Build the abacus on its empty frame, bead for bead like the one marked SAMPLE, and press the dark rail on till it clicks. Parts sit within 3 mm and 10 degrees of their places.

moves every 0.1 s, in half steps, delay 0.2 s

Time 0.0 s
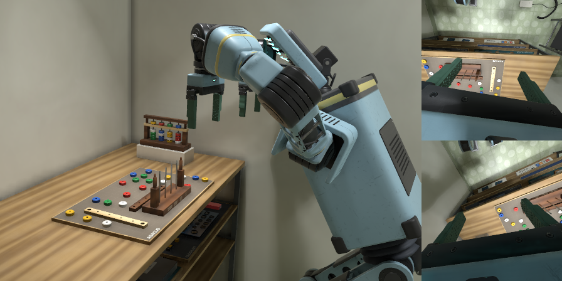C515 R540568595501600500449500414110e570547658 L501558507499600500449500414110e543529447

hold
B501502501
B503506503
B507511507
B510517510
B513523513
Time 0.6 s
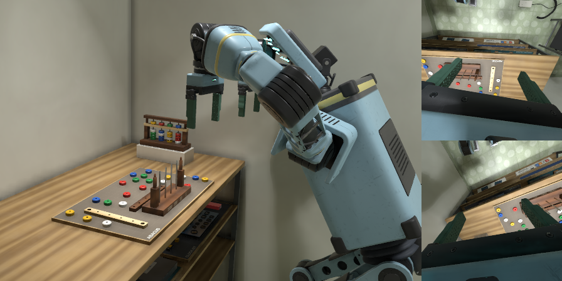C515 R538568593500600499450500414110e566547656 L500557505499600500450500414110e542528445

B515528515
B517531517
B519534519
B520535521
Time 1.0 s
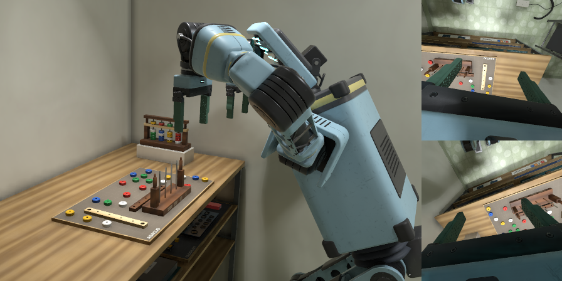C515 R525568583501600499453500411110e551547647 L491558493499600500454500411110e536529435

B521536521
B521536521
B520536520
B518534519
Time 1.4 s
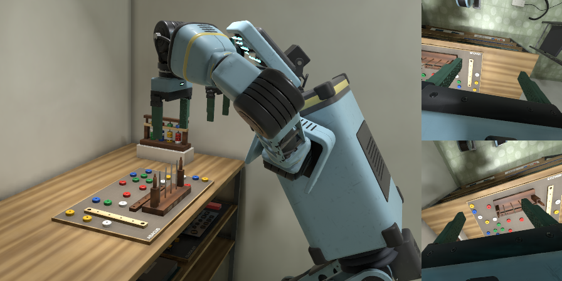C515 R506568566501600500460500408110e530547633 L478558474499600500460500408110e528529421

B517531517
B515526515
B512522513
B509517510
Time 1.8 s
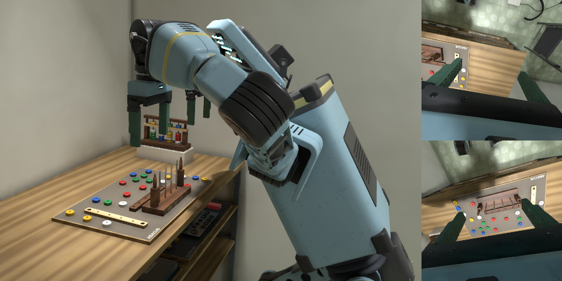C515 R494568554501600500464500407110e513547620 L470558460499600500464500407110e522529409

B507511506
B504505503
hold
hold
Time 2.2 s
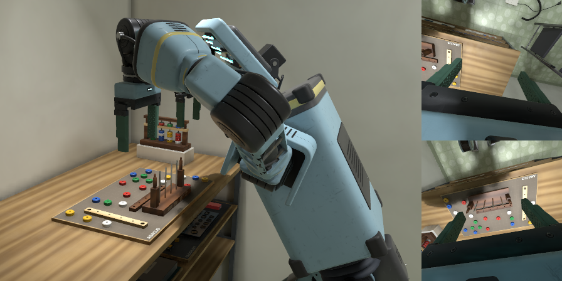C515 R489568548501600500466500406110e506547615 L467558454500600500466500406110e519529403

hold
hold
hold
hold
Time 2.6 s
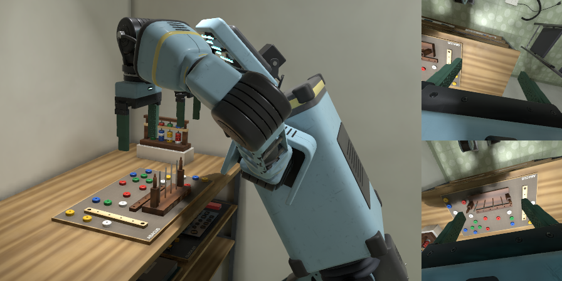C515 R489568548501600500466500406110e506547615 L468558455499600500466500406110e520528404

hold
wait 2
L500502497
L499506493503502500500
L498508489506502500500e504516489
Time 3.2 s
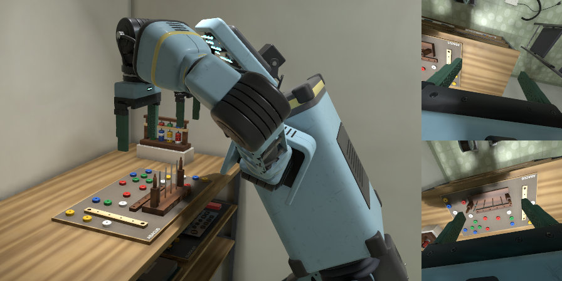C515 R489568548501600500466500406110e506547615 L467558454499600500466500406110e520529403

L497512487507502499500e505520488
L495516485509504498500e503526485
L494522484511508498500e500536482
L493524482513508500500e500542479
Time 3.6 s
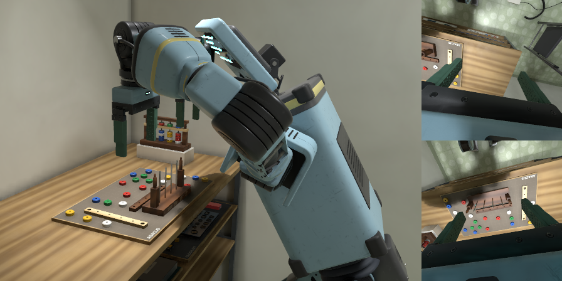C515 R489568548501600500466500406110e506547615 L467560452500600505464505407110e520533401

L493530485514510498500e497548479
L492534488514512498500e493552480
L489538493517516498500e489558481
L486540499517518498500e484558485
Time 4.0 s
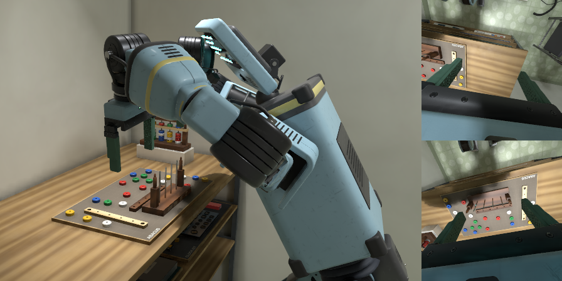C515 R489568548501600500466500406110e506547615 L465567448502599516457515411110e519544396

L484542506517520498500e475562490
L482544516517524501500e469562495
L478544527517528501500e460564500
L477542535517530501500e453560506
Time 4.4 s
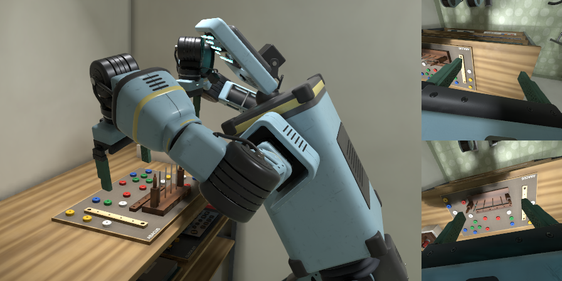C515 R489568548501600500466500406110e506547615 L462576450506596528444527421110e515557393

L475538545515532503500e446556514
L476534555512536505500e442552521
Re502500499 L477530565511538507500e435542529
L479524571509540508500e434530533
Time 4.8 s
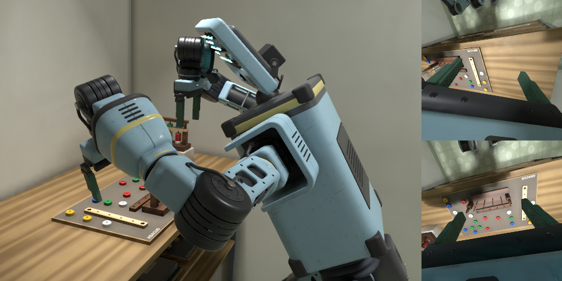C515 R489568548501600500466500406110e506547615 L457584459512592537427533441110e503569396

L478518576505542509500e429518540
L483514578503542510500e431510546
L485508578500542513500e435504547
L490504577498540513500e436488555
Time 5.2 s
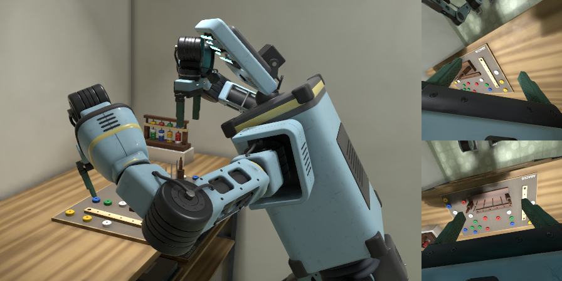C515 R489568548501600500466500406110e506547615 L452588477518592535409529471110e489574405

L493500575495540512500e444480551
L495498570493538514500e449472551
L495496565490536516500e453468553
L495490559489534518500e459460554
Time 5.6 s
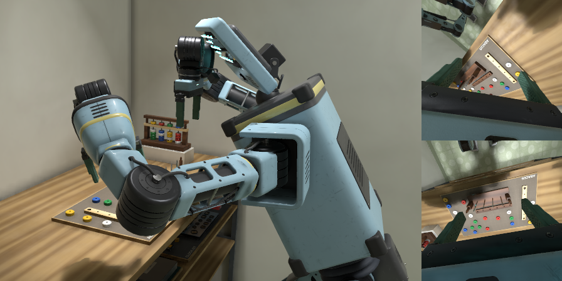C515 R489569548501600500466500406110e506548615 L450589491519594527402521495110e476570416

Re501496502 L497490552487530516500e466458550
L495492546489526515500e475458545
L495490541489524515500e480456544
L496488535488522513500e484458540
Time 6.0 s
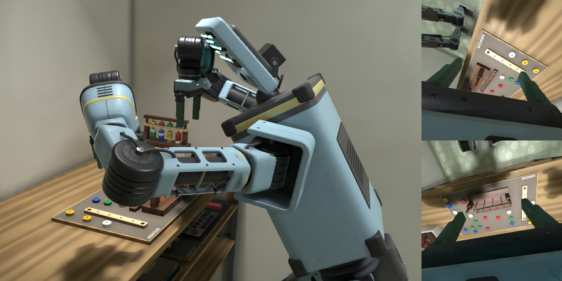C515 R489568548501600500466500406110e506547615 L449587504511598514402509519110e469562427

L496490529488518513500e487460540
L497492524489514512500e492468531
L497490518491512511500e495470525
L498494513492508507500e497478518
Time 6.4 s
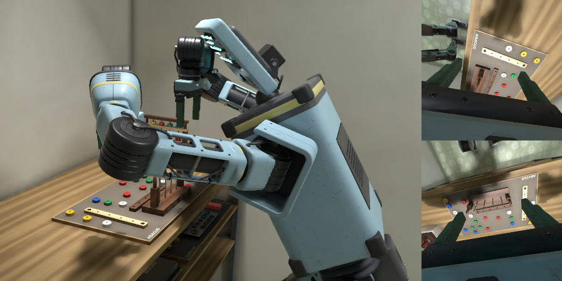C515 R489568548501600500466500406110e506547615 L449584510503600504405502531110e466553436

L498494510494506505500e497484515
L498496507e499488508
L498498501498502501500
L500500500
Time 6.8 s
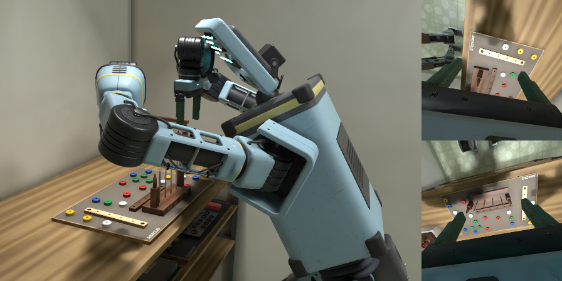C515 R489568548501600500466500406110e506547615 L448583512500600500406500534110e465549439

hold
hold
R498502504500498500460 L498502501500500500460
R486516520500486500460e508500522 L487510506500500500460
R474532538500472500460e515498539 L472520511500500500460
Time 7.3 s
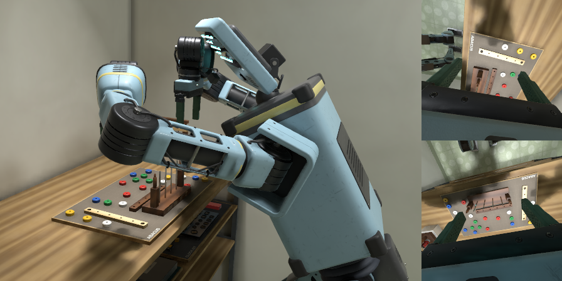C515 R489569549501600500468500405097e506547615 L448584512500600500406500535103e465549439

R469544547500466500460e522496550 L465528514500500500460
R468548549500464500462e522496547 L462534517501500502460
R468550546500464500500e522498544 L461540515501500502471
R470550544500464500500e523494539 L461542515
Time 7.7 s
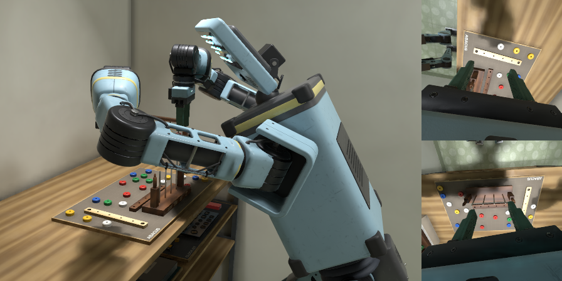C515 R483577558501600500489500401047e510547625 L441589514500600500406500535053e463552442

R470550544500464500500e519502534 L459542517
R470550544498464501500e513520534 L459542517
R470552544498464501500 L461542515
R470552544500464500500 L461540515
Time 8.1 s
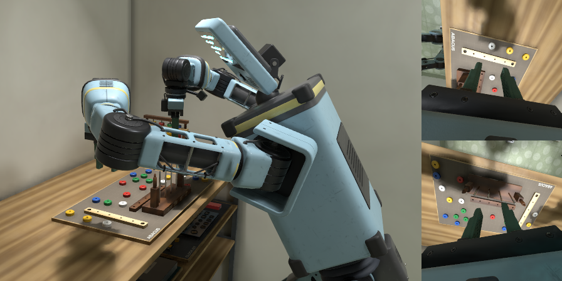C515 R477588567501600499516499401038e514548633 L433598518500600500406500535038e461556447

R471552543500464500500 L462542517
R471552543500466500500 L461542515
R470552544501466502500 L463544516
R470552544501464502500 L462542514e491512526
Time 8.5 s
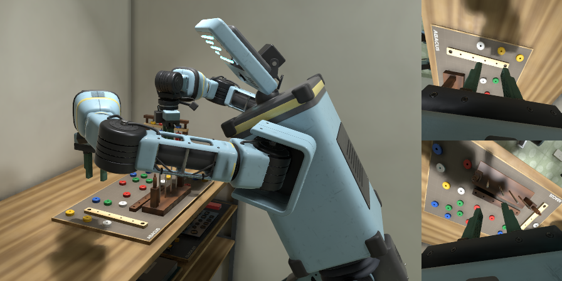C515 R470601578501600499544499410038e515557638 L423608522500600500406500535038e458560452

R471554543500464500500 L462542517
R471554543500464500500 L461540515
R471552543500464500500 L462544517
R471552543500464500500e508522512 L461544515
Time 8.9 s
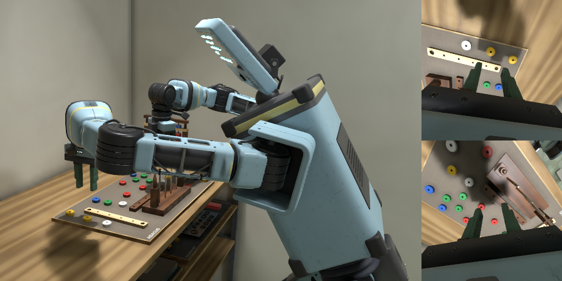C515 R463612587501600499566499425038e516565642 L415617525500600500406500535038e456564459

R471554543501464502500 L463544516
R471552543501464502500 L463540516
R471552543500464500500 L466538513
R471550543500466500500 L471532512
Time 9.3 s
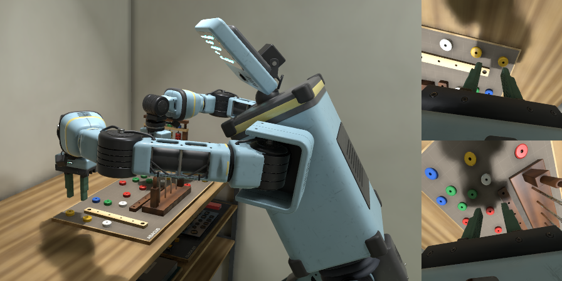C515 R458623595501600500582499443038e517570644 L408625528500600500406500535038e455569467

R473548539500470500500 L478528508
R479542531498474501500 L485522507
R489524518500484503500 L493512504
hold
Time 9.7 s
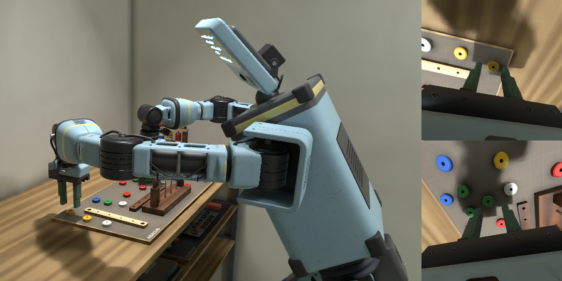C515 R452634604501600499593498464038e518576644 L403632530500600500406500535038e455572473

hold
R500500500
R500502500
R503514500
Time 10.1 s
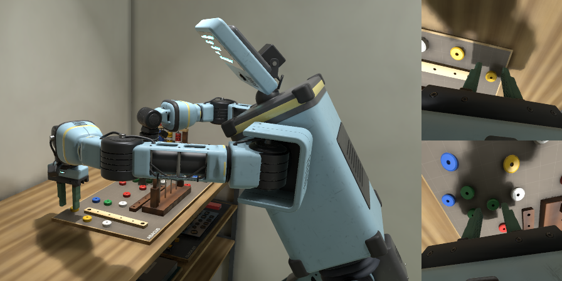C515 R452634604501600499594499465038e518576644 L403632530499600500406499535038e455573473

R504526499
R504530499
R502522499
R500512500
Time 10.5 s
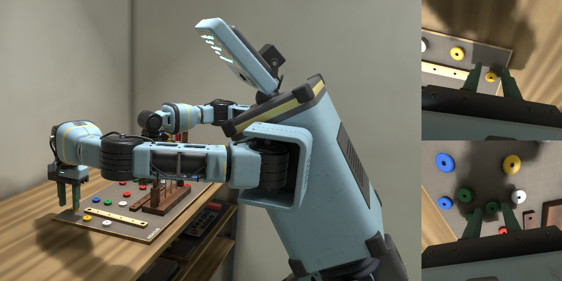C515 R453639604501600499594499465038e518578644 L403632530499600500406499535038e455573473

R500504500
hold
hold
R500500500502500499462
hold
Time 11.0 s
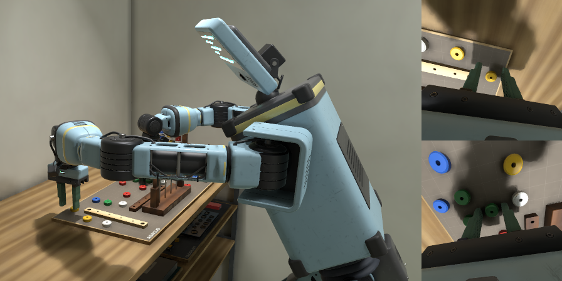C515 R453640604501600499594499465038e518579644 L403632530499600500406499535038e455573473

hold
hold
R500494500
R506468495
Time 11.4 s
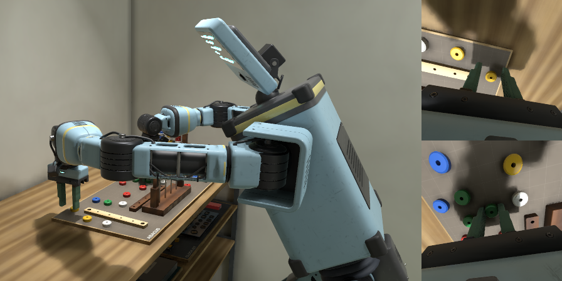C515 R453640604501600500594499465024e518579644 L403632530499600500406499535038e455573473

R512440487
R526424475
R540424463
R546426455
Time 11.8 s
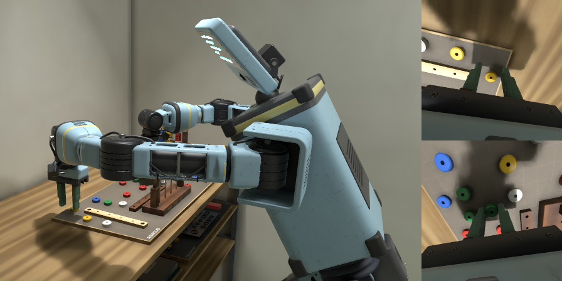C515 R455631602501600500594499465024e519575645 L403632530499600500406499535038e455573473

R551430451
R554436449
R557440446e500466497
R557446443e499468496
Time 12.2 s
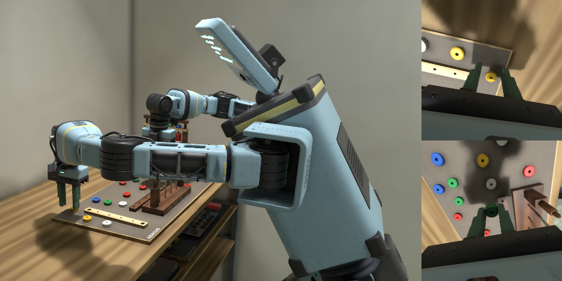C515 R466614591501600500594499465024e519568646 L403632530499600500406499535038e455573473

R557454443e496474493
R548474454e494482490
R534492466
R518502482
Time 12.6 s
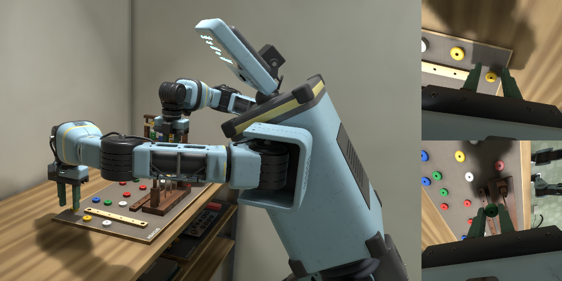C515 R478604580500600500594500465024e518562644 L403632530499600500406499535038e455572473

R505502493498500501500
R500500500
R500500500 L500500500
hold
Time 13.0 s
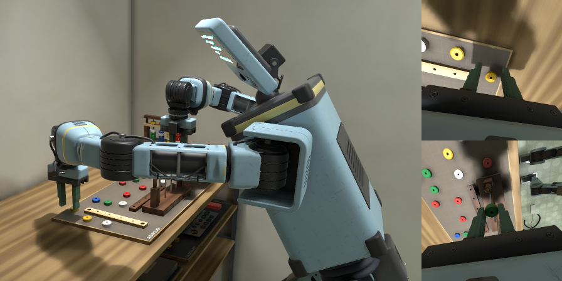C515 R480604577500600500594500465024e518562643 L403632530499600500406499535038e455573473

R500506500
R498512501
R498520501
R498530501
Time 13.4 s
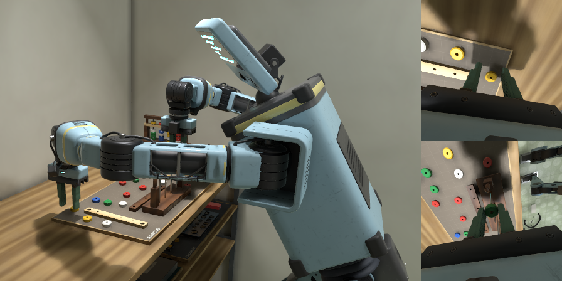C515 R480606577500600500594500465024e518563644 L403632530499600500406499535038e455573473

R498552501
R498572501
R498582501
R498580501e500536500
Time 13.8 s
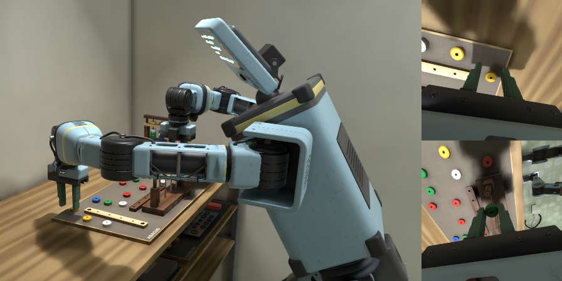C515 R480616577501600499594499465024e518569644 L403632530499600500406499535038e455573473

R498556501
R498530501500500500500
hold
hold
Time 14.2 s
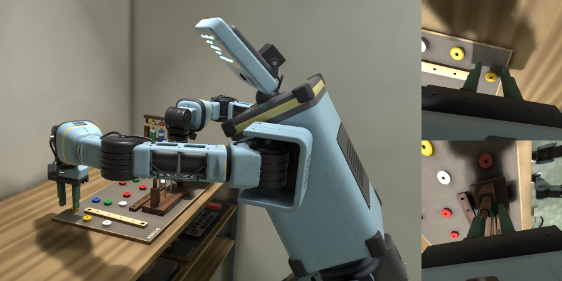C515 R480628577501600499594499465024e518575645 L403632530499600500406499535038e455572473

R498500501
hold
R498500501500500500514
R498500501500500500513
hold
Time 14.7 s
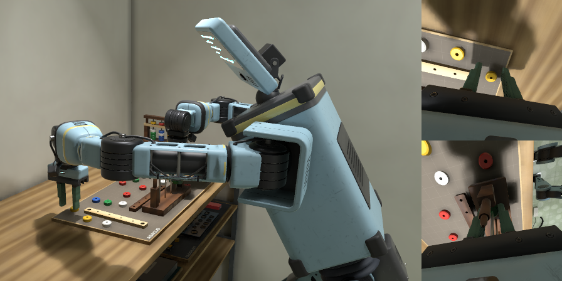C515 R480628577501600499594499465025e518575645 L403632530499600500406499535038e455572473

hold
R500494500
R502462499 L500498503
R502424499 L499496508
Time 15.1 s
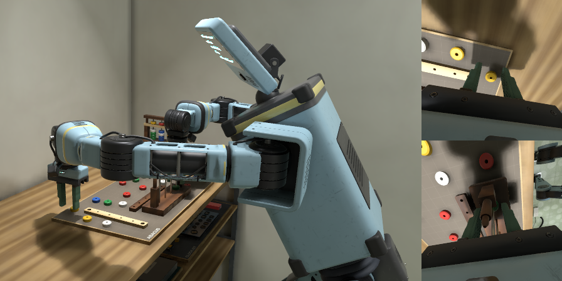C515 R480627578501600499594499465037e518575645 L403632530499600500406499535038e455572473

R502402499 L502492511
R497404503 L502492511
R476434515e499458493 L500494513
R452470533 L502494514
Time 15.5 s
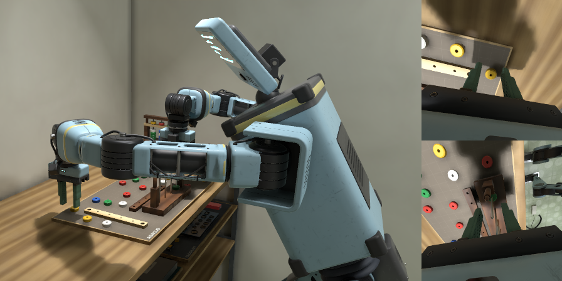C515 R479608578501600499594499465037e518566644 L403631532500600500406499535038e455572475

R436510545 L502496514
R429540550 L502500511
R427552550 L500498513
R428556551501500502500 L502498511
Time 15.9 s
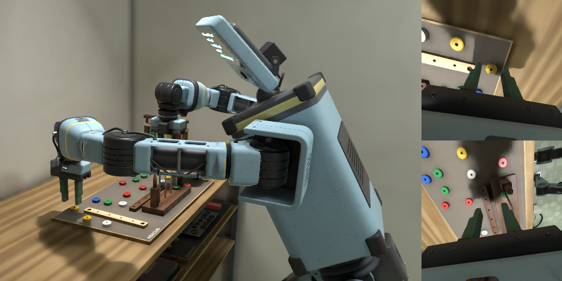C515 R465611587502600499594498465037e518565643 L403630535500600500406500535038e455571478

R429558550 L502502509
R430560547 L501506507
R431560546 L500508506
R436560545e483524477 L501508504
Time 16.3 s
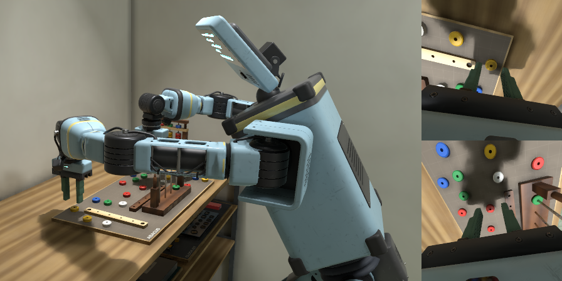C515 R451624598502600499594498465037e515572640 L404630537499600500406499535038e455571479

R449554536e485518479 L500508503
R463542524 L500506500
R479522513
hold
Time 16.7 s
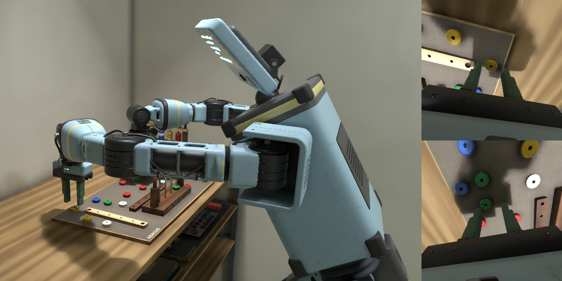C515 R441633604501600500594499465037e511576635 L404632537499600500406499535038e455573480

hold
hold
L503516500
L503528500e500508500
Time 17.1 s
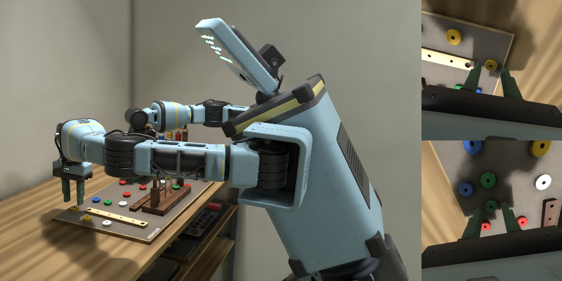C515 R441635605501600500594499465037e511577635 L404632537499600500406499535038e455573480

L503530500e502508499
L501522502
hold
L500504500
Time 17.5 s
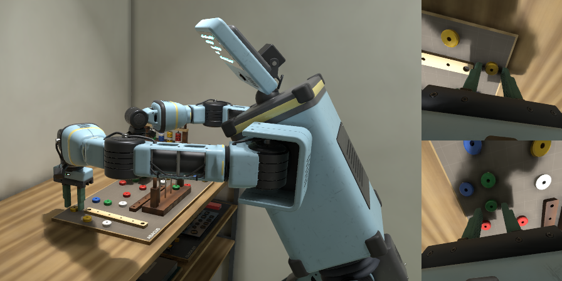C515 R441634605501600500594499465037e511577635 L404637538500600500406499535038e455575480

hold
hold
L500500500500500500462
hold
hold
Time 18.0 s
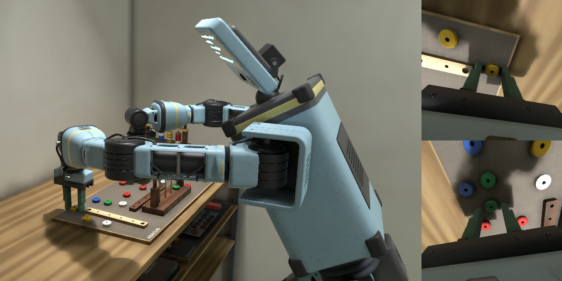C515 R441634605501600500594499465037e511577635 L404638538499600500406499535025e455575480

hold
L504482502
L514450504
L532428510
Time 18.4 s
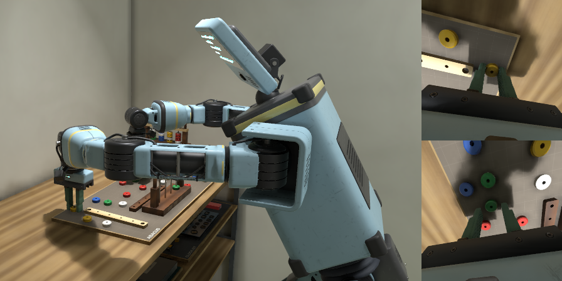C515 R441635605501600500594499465037e511577635 L405637538500600500406500535025e455575480

L560428517
L579436522e499462474
L587444525e502460480
L592450527
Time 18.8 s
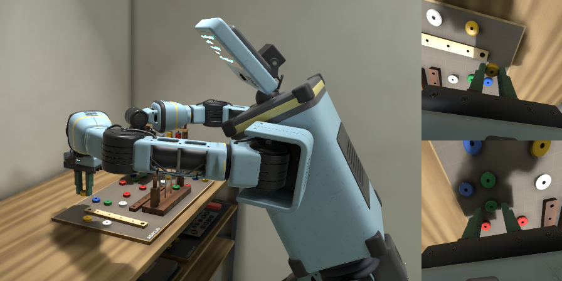C515 R441635605501600500594499465037e511577635 L416622541499600500406498535025e455567474

L594454527
L596458529
L597460530
L598462532e506468516
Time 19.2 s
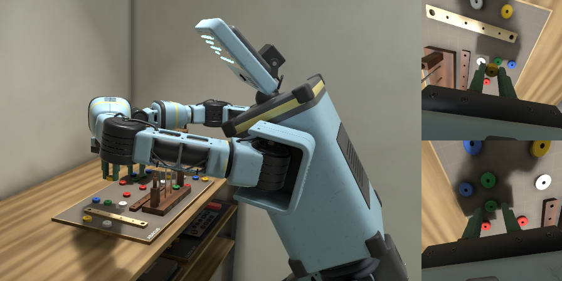C515 R441634605501600500594499465037e511577635 L435612547498600500406498535025e456561472

L597464530
L598468529
L598474529
L586484527
